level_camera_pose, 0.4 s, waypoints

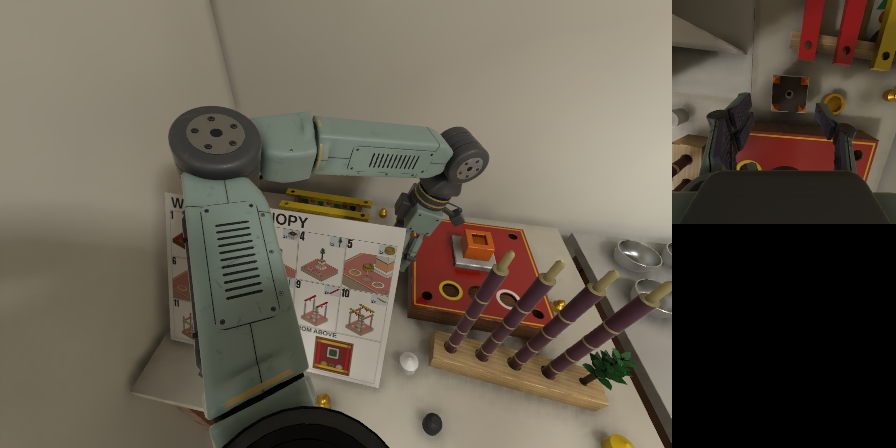R 130 486 425, -28 96 3, 11 0 99, 80. Base. Head -14 44. Camera 1345, 0 70 72, 100 0 0
R532622356472596503511500599080 B500500500 E500500

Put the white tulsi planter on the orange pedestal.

R529636359472596505517500599080
